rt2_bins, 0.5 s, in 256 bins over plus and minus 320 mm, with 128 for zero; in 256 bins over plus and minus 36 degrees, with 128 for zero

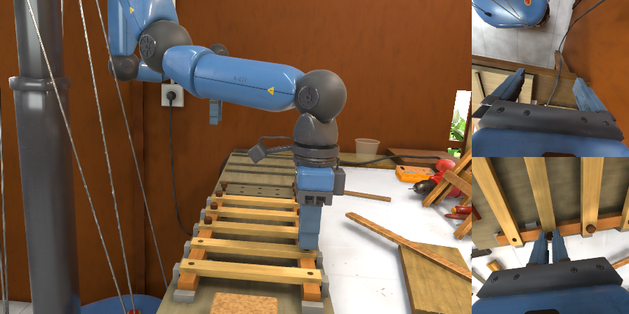R 440 -559 79, 1 0 -100, 22 98 0, 13. L 363 305 137, 0 -1 -100, 21 98 -1, 94. Base. Camera 241 -1128 349, 13 96 -24, 99 -13 4

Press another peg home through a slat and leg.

0 128 128 129 129 128 128 186 128 128 128 128 128 128 1 128 128 128
